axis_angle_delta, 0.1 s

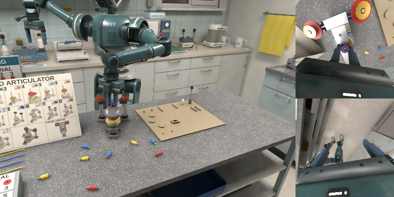R 374 -301 342, 0 0 -100, 0 -100 0, 110. L 527 307 139, 0 0 -100, 1 100 0, 24. Base. Camera 1299 813 600, -83 -35 -43, -40 92 3

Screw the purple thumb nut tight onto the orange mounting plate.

right position: 0.1 0.1 0.0; rotation: -0.50 0.87 0.03 0.1
left position: -0.1 0.0 -0.4; rotation: -0.01 0.05 -1.00 12.1; gripper: 0.0
